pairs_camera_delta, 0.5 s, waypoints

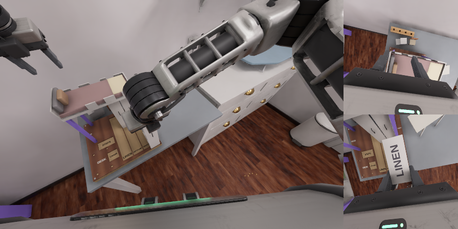R -83 28 388, -20 28 94, 85 -42 31, 44. L -400 -151 362, -18 33 93, 86 -41 31, 60. Base. Head -5 53. Camera 538, 0 -60 -80

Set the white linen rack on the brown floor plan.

R: position x=-111 y=+14 z=-18 grip=-10 | L: rotation rx=+0.0 ry=+0.1 rz=+0.0 | base forward=+0 left=+0 turn_left=+0.0 | head pan=+0.1 tilt=+0.0
